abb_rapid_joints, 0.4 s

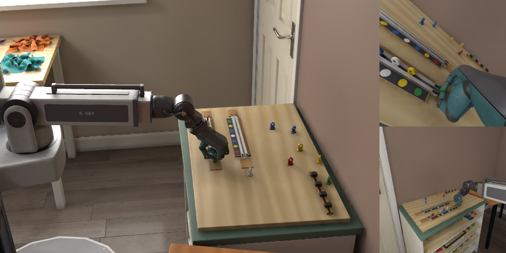R joints 16 87 21 -3 -55 4, 624 -155 808, -8 2 -100, 94 -32 -8, 0, tips 17 41 104, 20 54 103, 7 33 70, -8 29 64, -17 31 57. Torso joints 543. Base. Camera 150 -1560 1793, 23 84 -50, 96 -29 -3
MoveAbsJ [15.9,87.0,21.2,-2.5,-54.9,3.6], vmax, fine, tool0;
g_MoveTo 0.0;
Set_thumb [16.8,40.9,103.7];
Set_index [19.8,54.1,102.8];
Set_middle [7.3,32.7,69.9];
Set_ring [-7.6,28.9,64.5];
Set_little [-17.0,31.0,56.7];
Set_torso [542.9];
Set_base [0.0,0.0,0.0];

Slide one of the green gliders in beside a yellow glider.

MoveAbsJ [13.4,86.9,20.3,-4.1,-55.0,6.7], vmax, fine, tool0;
Set_thumb [22.8,68.5,76.8];
Set_index [26.7,28.8,75.1];
Set_middle [7.2,32.5,70.3];
Set_ring [-7.8,29.1,63.5];
Set_little [-16.6,31.1,57.3];
